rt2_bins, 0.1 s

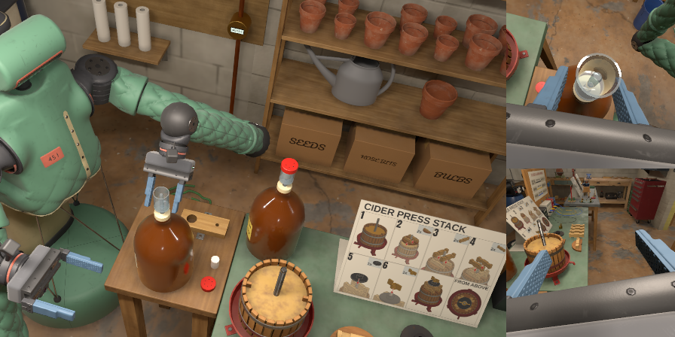R 621 -379 401, 96 28 -8, 30 -92 24, 110. L 586 -89 322, 20 -65 -74, -95 -30 0, 58. Camera 1038 -637 1294, -25 60 -76, 86 49 11

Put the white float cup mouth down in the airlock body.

0 128 128 128 128 128 128 0 126 136 129 128 128 128 121
